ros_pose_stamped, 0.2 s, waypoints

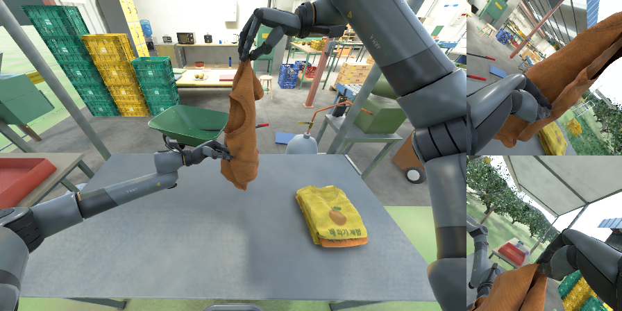R 599 -32 595, 1 64 -77, 0 77 64, 0, tips 15 38 123, 23 47 124, 6 50 126, -13 48 121. L 551 12 300, -35 -93 -9, -94 35 0, 0, tips 14 -38 124, 24 -48 124, 6 -51 125, -13 -47 121. Base. Head 0 42. Camera 134 0 671, 74 0 -67, 0 -100 0
right_pose: {position: {x: 0.5993, y: -0.0317, z: 0.5949}, orientation: {x: -0.001, y: 0.940, z: 0.341, w: 0.004}}
right_gripper: {position: 0.0000}
right_thumb: {thumb_x: 0.0145, thumb_y: 0.0377, thumb_z: 0.1235}
right_index: {index_x: 0.0234, index_y: 0.0466, index_z: 0.1236}
right_middle: {middle_x: 0.0056, middle_y: 0.0498, middle_z: 0.1258}
right_ring: {ring_x: -0.0126, ring_y: 0.0478, ring_z: 0.1211}
left_pose: {position: {x: 0.5513, y: 0.0120, z: 0.2996}, orientation: {x: 0.422, y: -0.605, z: 0.384, w: 0.555}}
left_gripper: {position: 0.0000}
left_thumb: {thumb_x: 0.0143, thumb_y: -0.0384, thumb_z: 0.1241}
left_index: {index_x: 0.0236, index_y: -0.0482, index_z: 0.1242}
left_middle: {middle_x: 0.0056, middle_y: -0.0506, middle_z: 0.1253}
left_ring: {ring_x: -0.0126, ring_y: -0.0473, ring_z: 0.1213}
base: {forward: 0.0000, left: 0.0000, turn_left: 0.000}
head: {pan: -0.001, tilt: 0.733}

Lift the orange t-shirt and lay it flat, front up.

right_pose: {position: {x: 0.6003, y: -0.0317, z: 0.5947}, orientation: {x: 0.015, y: 0.940, z: 0.341, w: 0.005}}
right_thumb: {thumb_x: 0.0232, thumb_y: 0.0776, thumb_z: 0.1013}
right_index: {index_x: 0.0218, index_y: 0.0262, index_z: 0.1120}
right_middle: {middle_x: 0.0056, middle_y: 0.0351, middle_z: 0.1173}
right_ring: {ring_x: -0.0131, ring_y: 0.0477, ring_z: 0.1211}
left_pose: {position: {x: 0.5531, y: 0.0215, z: 0.3006}, orientation: {x: 0.425, y: -0.611, z: 0.383, w: 0.547}}
left_thumb: {thumb_x: 0.0235, thumb_y: -0.0813, thumb_z: 0.0997}
left_index: {index_x: 0.0216, index_y: -0.0245, index_z: 0.1109}
left_middle: {middle_x: 0.0056, middle_y: -0.0364, middle_z: 0.1172}
left_ring: {ring_x: -0.0121, ring_y: -0.0472, ring_z: 0.1213}
